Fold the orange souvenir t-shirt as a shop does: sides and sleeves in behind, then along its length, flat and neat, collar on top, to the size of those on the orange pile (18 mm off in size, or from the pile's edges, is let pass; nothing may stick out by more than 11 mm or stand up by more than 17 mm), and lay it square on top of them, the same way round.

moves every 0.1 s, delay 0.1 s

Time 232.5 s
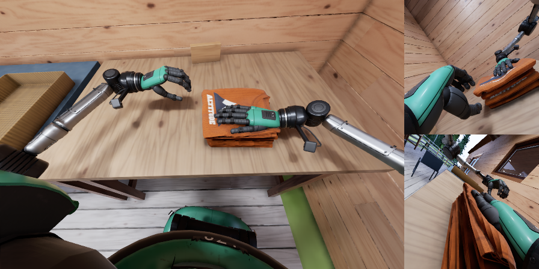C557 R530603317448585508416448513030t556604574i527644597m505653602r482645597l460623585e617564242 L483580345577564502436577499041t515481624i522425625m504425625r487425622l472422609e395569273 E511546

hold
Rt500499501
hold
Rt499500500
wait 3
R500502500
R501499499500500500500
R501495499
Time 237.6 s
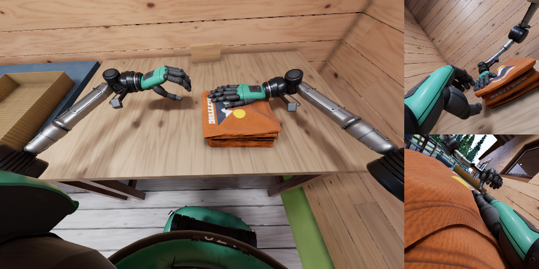C557 R527602344450587501413450501030t556604574i527644597m505653602r482645597l460623585e596564268 L483580345577564502436577499041t515481624i522425625m504425625r487425622l472422609e395569273 E511546

hold
R500501499t499500500
R500502499
R500503500
R500503500500500501500
R500504500r500499500
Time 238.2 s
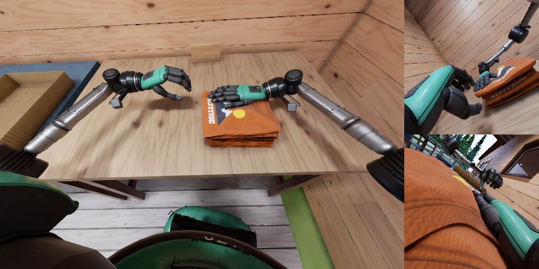C557 R527603344450586501414450501030t555604574i527644597m505654602r483645597l460623585e596565268 L483580345577564502436577499041t515481624i522425625m504425625r487425622l472422609e395569273 E511546

hold
Rt501500500
R500503499
Rr500499502
Rm499500500
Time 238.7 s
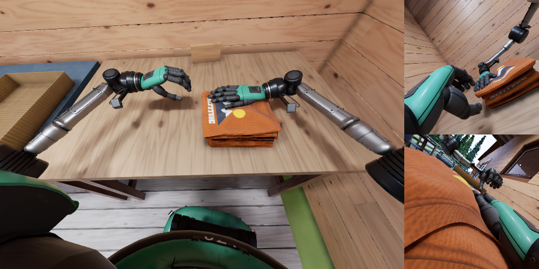C557 R527603344449586501414449501030t556604574i527644597m505654602r482645597l460623585e596565268 L483580345577564502436577499041t515481624i522425625m504425625r487425622l472422609e395569273 E511546

Rr500499502
hold
R500503500m500499500
hold
hold
R500500500t500499501r500500501
